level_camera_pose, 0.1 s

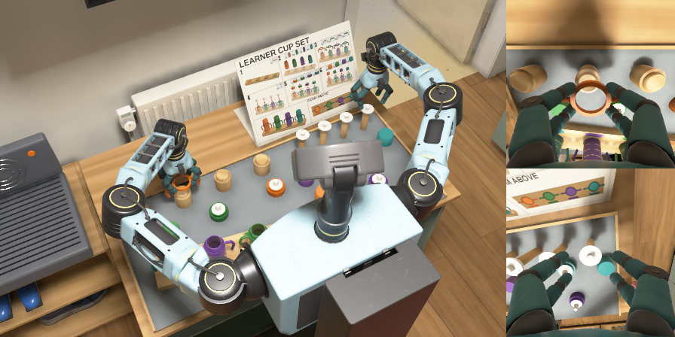R 338 1251 1182, 0 100 0, 95 0 30, 59, tips 18 -37 131, 19 38 131, -19 37 131, -19 -37 131. L -245 1279 895, 0 100 1, 90 0 43, 40, tips 19 28 130, 19 -28 130, -19 -29 131, -19 29 131. Base. Camera 1403, -2 81 59, 100 3 0
R585813546500600500595500530059t500500500i500500500m500500500r500500500 L439820474500600501590500543040t500500500i500500500m500500500r500500500 B500500500

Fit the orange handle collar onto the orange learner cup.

L450811469500600501591500541025t500490498i500516495m500518495r500482495
